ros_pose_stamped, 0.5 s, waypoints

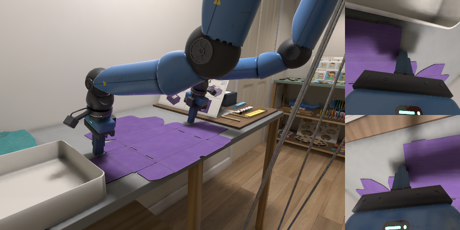R 535 -141 21, 26 0 -97, -97 0 -26, 0. L 538 302 20, 26 0 -97, 97 0 26, 0. Base. Camera -54 569 311, 68 -68 -28, -71 -71 0
right_pose: {position: {x: 0.5352, y: -0.1405, z: 0.0206}, orientation: {x: -0.702, y: 0.700, z: -0.092, w: 0.093}}
right_gripper: {position: 0.0000}
left_pose: {position: {x: 0.5376, y: 0.3016, z: 0.0198}, orientation: {x: 0.702, y: 0.700, z: 0.091, w: 0.091}}
left_gripper: {position: 0.0000}
base: {forward: 0.0000, left: 0.0000, turn_left: 0.000}

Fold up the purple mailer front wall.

right_pose: {position: {x: 0.4647, y: -0.0919, z: 0.0541}, orientation: {x: -0.705, y: 0.692, z: -0.057, w: 0.142}}
right_gripper: {position: 0.0003}
left_pose: {position: {x: 0.5255, y: 0.2233, z: 0.0561}, orientation: {x: 0.706, y: 0.705, z: 0.051, w: 0.050}}
left_gripper: {position: 0.0690}
base: {forward: 0.0001, left: 0.0000, turn_left: 0.000}
